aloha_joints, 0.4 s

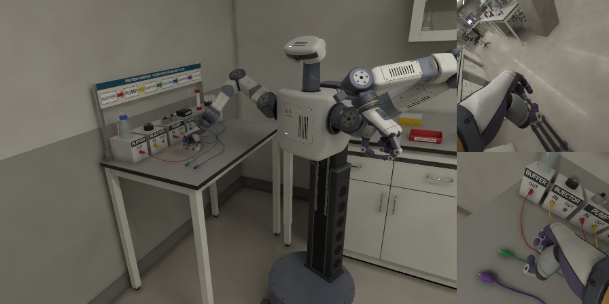R joints 46 112 -66 134 -134 63 -64, 369 -506 979, 23 10 -97, 40 -92 0, 13, tips 18 27 106, 17 67 108, 6 44 74, -10 40 66, -21 39 60. L joints 27 129 -3 134 -80 100 -58, 303 439 1193, 9 -1 -100, 0 -100 1, 13, tips 17 -27 107, 18 -67 108, 7 -44 74, -10 -40 66, -21 -39 60. Torso joints 704. Base. Camera 1082 827 1546, -54 -76 -37, -80 60 -6
[0.469, 2.257, -0.056, 2.346, -1.389, 1.742, -1.016, 0.14, 0.017, -0.027, 0.107, 0.018, -0.067, 0.108, 0.007, -0.044, 0.074, -0.010, -0.040, 0.066, -0.021, -0.039, 0.060, 0.807, 1.958, -1.145, 2.345, -2.339, 1.091, -1.111, 0.14, 0.018, 0.027, 0.106, 0.017, 0.067, 0.108, 0.006, 0.044, 0.074, -0.010, 0.040, 0.066, -0.021, 0.039, 0.060, 0.704, 0.000, 0.000, 0.000]

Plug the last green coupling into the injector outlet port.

[0.472, 2.257, -0.058, 2.347, -1.389, 1.742, -1.016, 0.14, 0.017, -0.026, 0.107, 0.018, -0.067, 0.108, 0.007, -0.044, 0.074, -0.010, -0.040, 0.066, -0.021, -0.039, 0.060, 0.780, 1.823, -1.135, 2.326, -2.414, 1.161, -1.067, 0.14, 0.018, 0.026, 0.106, 0.017, 0.066, 0.108, 0.006, 0.044, 0.073, -0.010, 0.040, 0.066, -0.021, 0.039, 0.060, 0.704, 0.000, 0.000, 0.001]
